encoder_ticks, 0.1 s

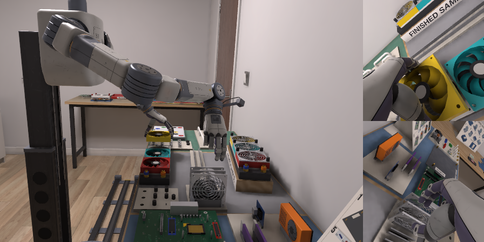R joints 62 31 -77 76 41 -108 132, 594 -276 980, 0 1 -100, -1 -100 -1, 40, tips 15 19 124, 24 75 125, 7 74 126, -10 40 66, -21 39 59. L joints 20 53 -69 128 0 -73 77, 372 173 910, 0 0 -100, -100 2 0, 96, tips 15 19 119, 21 -113 119, 4 -112 123, -12 -111 119, -28 -107 101. Torso joints 861. Base. Camera 419 -1158 1299, 5 97 -22, 100 -4 3
2757,2395,1170,2916,2514,816,3552,40,15,19,124,24,75,125,7,74,126,-10,40,66,-21,39,59,2272,2646,1260,3505,2044,1216,2922,96,15,19,119,21,-113,119,4,-112,123,-12,-111,119,-28,-107,101,861,0,0,2048

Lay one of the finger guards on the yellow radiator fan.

2745,2388,1165,2900,2502,830,3553,40,15,19,124,24,75,125,7,74,126,-10,40,65,-21,39,59,2272,2646,1261,3506,2045,1215,2922,96,12,7,123,21,-104,123,4,-103,124,-12,-104,122,-28,-107,101,861,0,0,2048
